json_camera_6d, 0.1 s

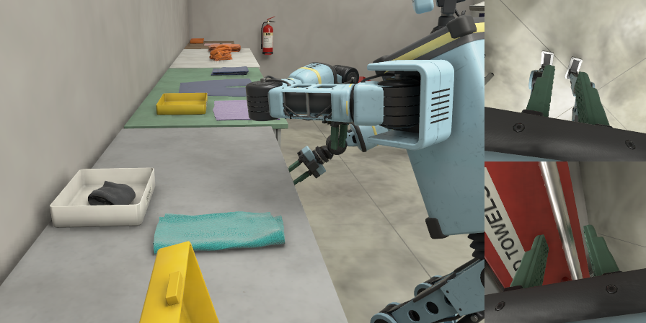R 182 60 1695, -78 59 19, 62 73 29, 42. L 300 -54 1408, 1 94 35, 79 -22 57, 25. Base. Camera 1330, -1 -94 -34
{"right": {"position": [0.182, 0.060, 1.695], "rotation": [-0.030, -0.347, 0.937, 0.622, 0.727, 0.289], "gripper": 0.042}, "left": {"position": [0.300, -0.054, 1.408], "rotation": [-0.611, -0.271, 0.743, 0.791, -0.217, 0.572], "gripper": 0.025}, "base": [0.000, 0.000, 0.000]}

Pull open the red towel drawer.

{"right": {"position": [0.174, 0.066, 1.697], "rotation": [-0.029, -0.348, 0.937, 0.624, 0.726, 0.289], "gripper": 0.042}, "left": {"position": [0.300, -0.054, 1.408], "rotation": [-0.611, -0.271, 0.743, 0.791, -0.217, 0.572], "gripper": 0.025}, "base": [0.000, 0.000, 0.000]}
